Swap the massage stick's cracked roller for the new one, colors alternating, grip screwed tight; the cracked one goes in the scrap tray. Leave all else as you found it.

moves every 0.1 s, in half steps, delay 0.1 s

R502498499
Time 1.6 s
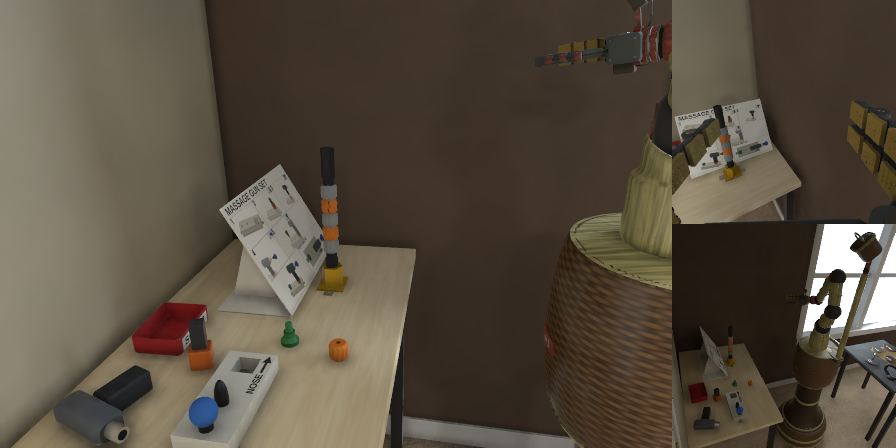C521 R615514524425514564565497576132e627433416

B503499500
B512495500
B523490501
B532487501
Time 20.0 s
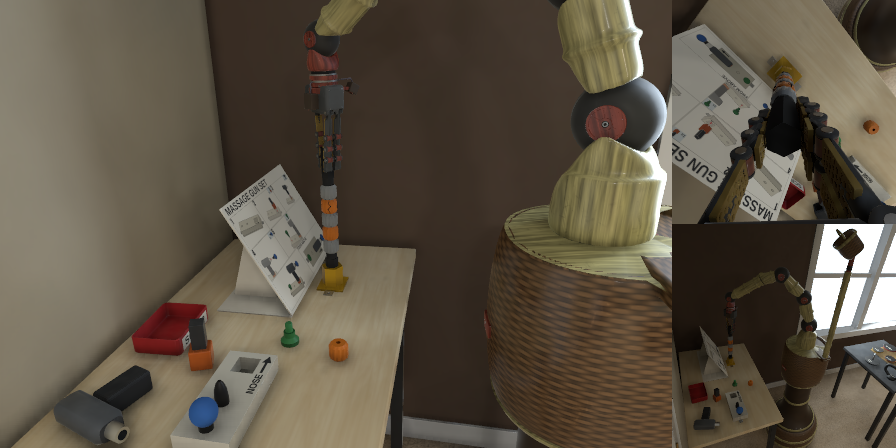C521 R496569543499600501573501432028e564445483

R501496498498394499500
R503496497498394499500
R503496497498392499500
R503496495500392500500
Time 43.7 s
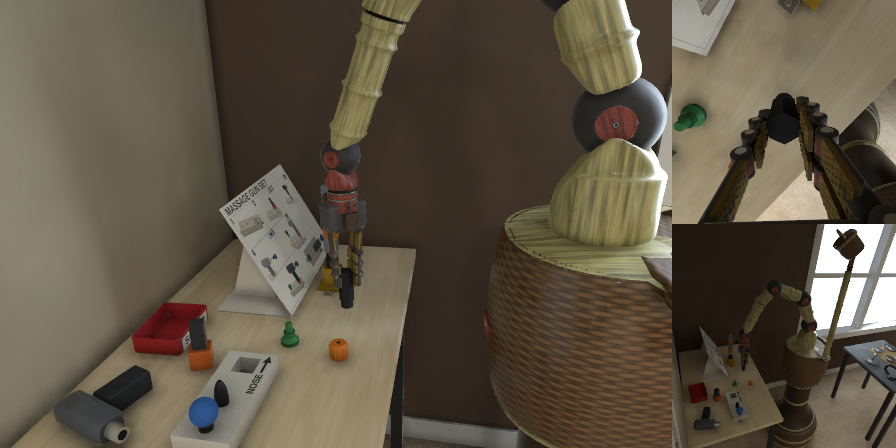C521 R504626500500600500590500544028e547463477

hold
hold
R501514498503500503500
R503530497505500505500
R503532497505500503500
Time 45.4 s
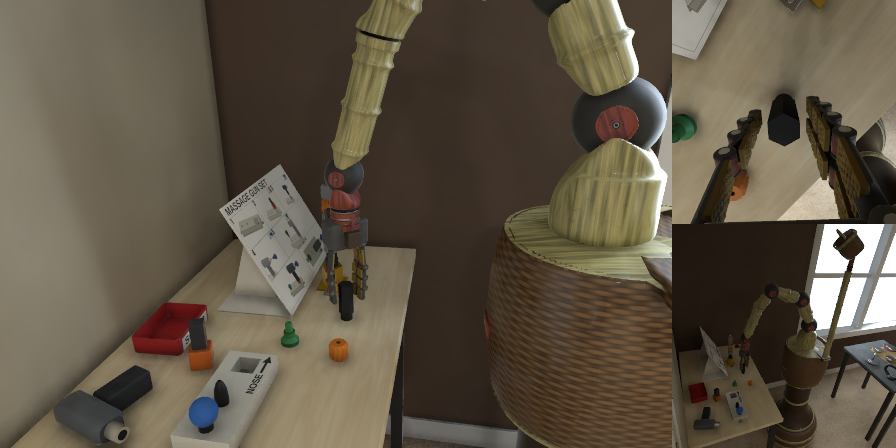C521 R504635500498600504590500544050e543469478

hold
R501470498
R501440498
R500410500
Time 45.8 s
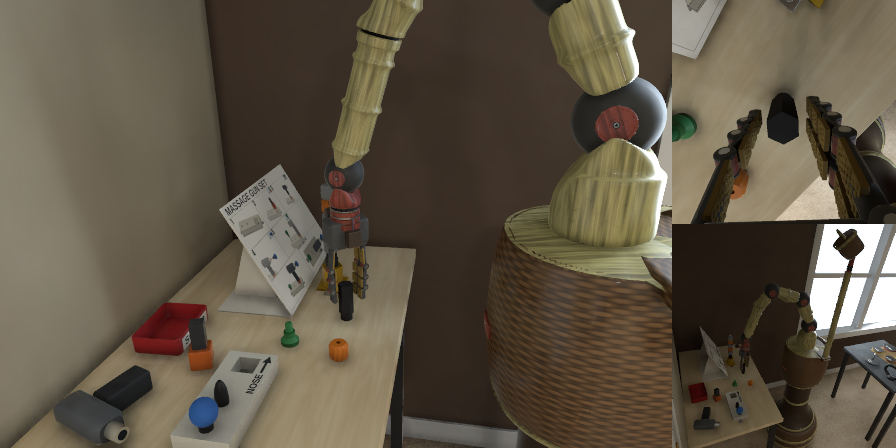C521 R504633500498600503590500544050e544468477

R501396504502502501516
R501392518511504503500
R499396533520506505500
R496402547527508507500
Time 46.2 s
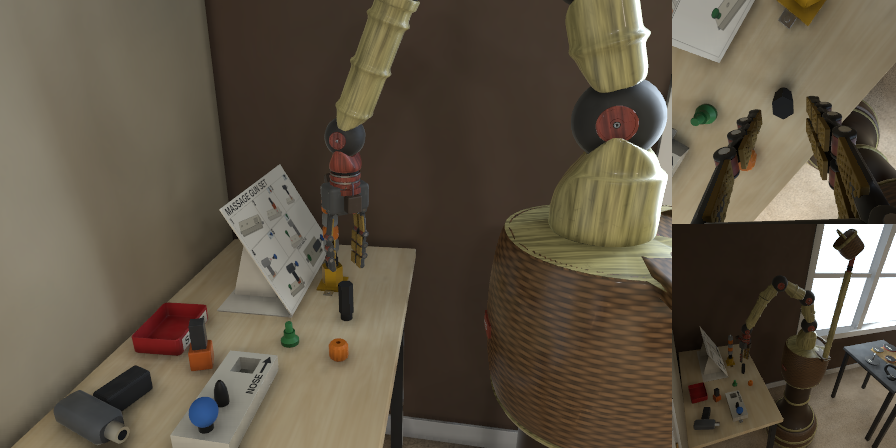C521 R504612501496600508590501543050e555453471

R495404557531510508500
R495406559534512510500
R494406562536512511500
R492408564535510513500
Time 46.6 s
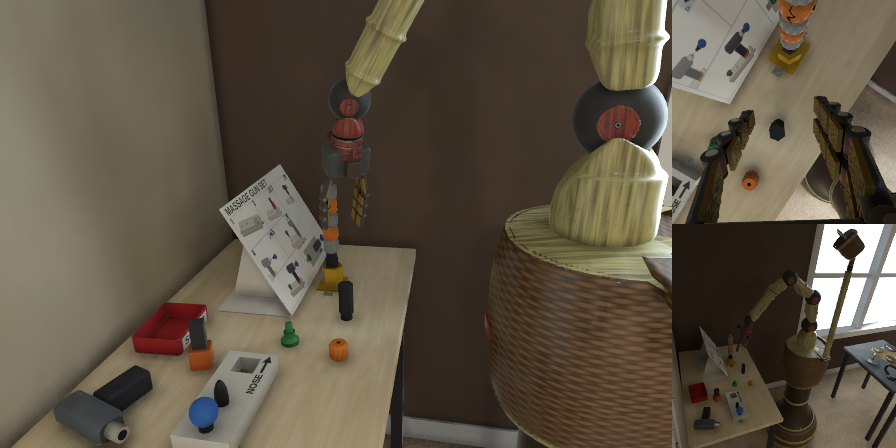C521 R502592513490595529593499536066e568444463

R491412567532508512500
R488434570525508510500
R484456571516506506500
R485478560509502502500
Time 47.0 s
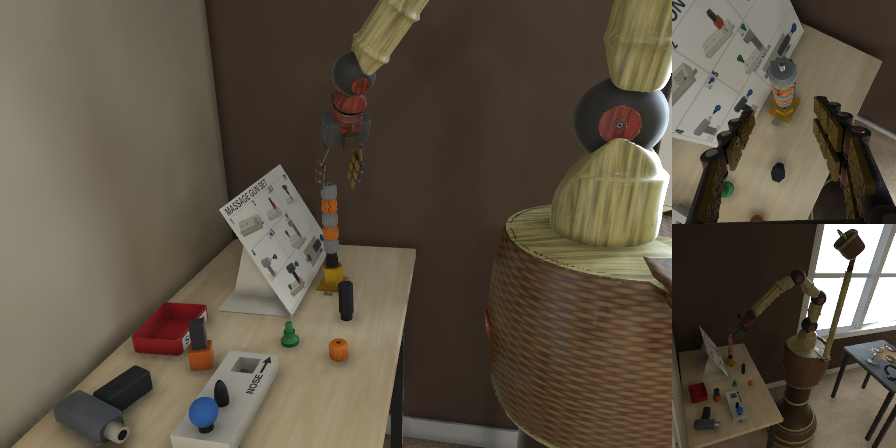C521 R500574528484585550596500530066e577442459

R489490542
R497494519502500501500
R503494503
hold
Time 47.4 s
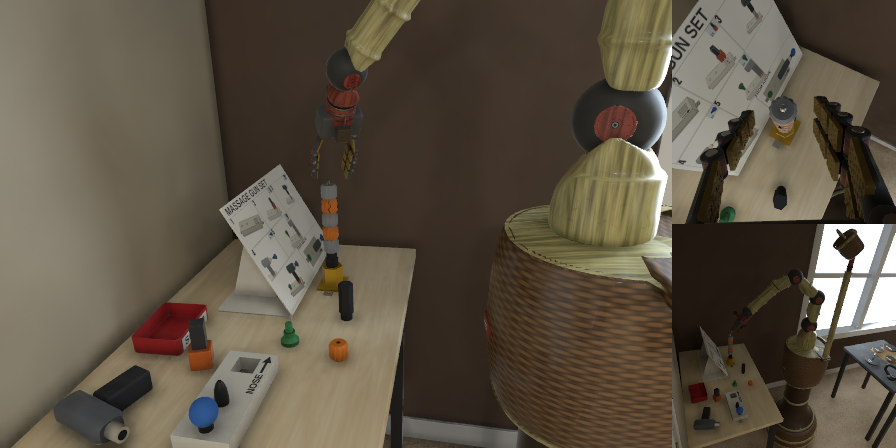C521 R497572536484584552596500529066e576443461

hold
hold
hold
R498520507
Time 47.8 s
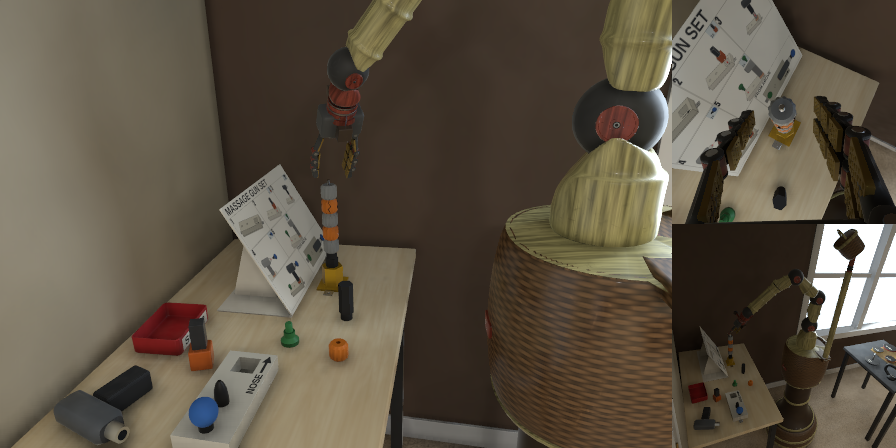C521 R498572536484583553596500529066e576443461

R493542514
R493548519
R494540516502500501460
R497530511502500501460
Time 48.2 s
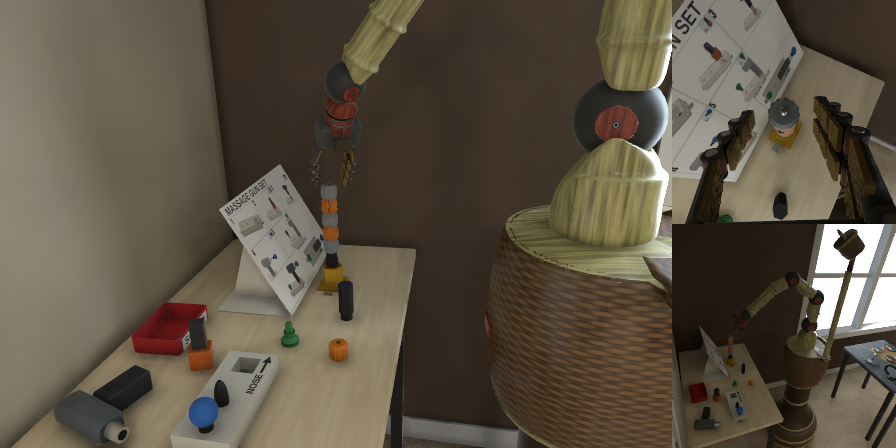C521 R496581540484584553596500529066e570449466

R500520506501500502460
R501508502
R502500499500500500460
R502496499500500500460
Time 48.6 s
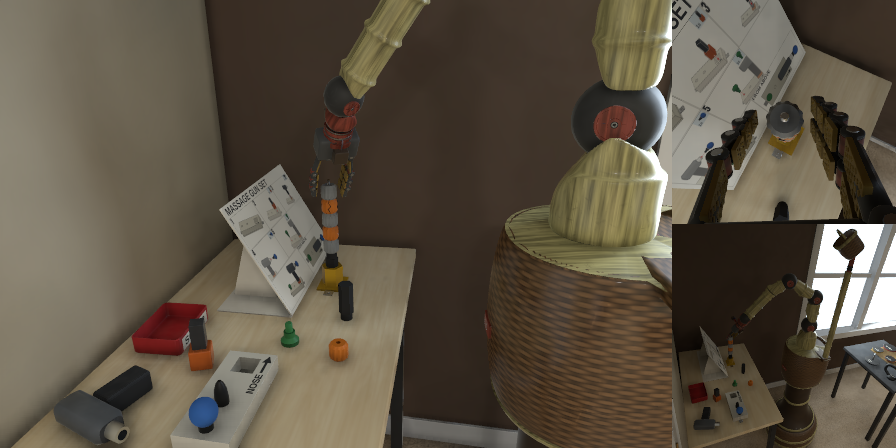C521 R495585541484583553596500529052e569451467

R501498498500500500460
R501496498500500500460
hold
hold
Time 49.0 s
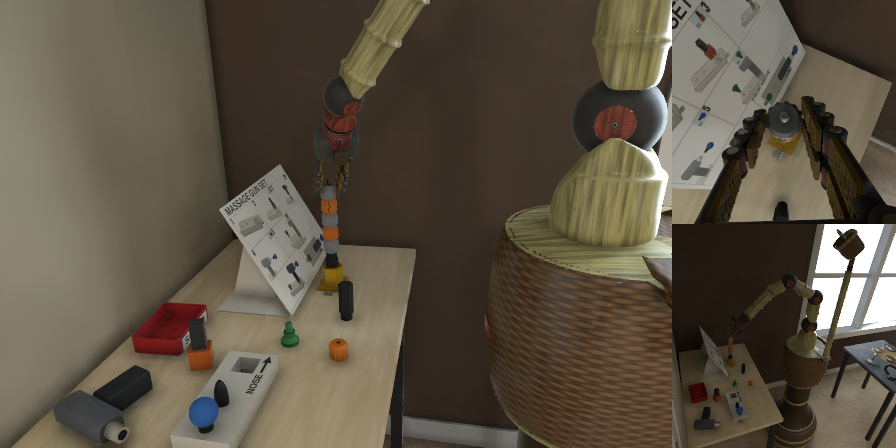C521 R495585541484583553596500529039e569451467

hold
R502472499
R502446499
R503430497
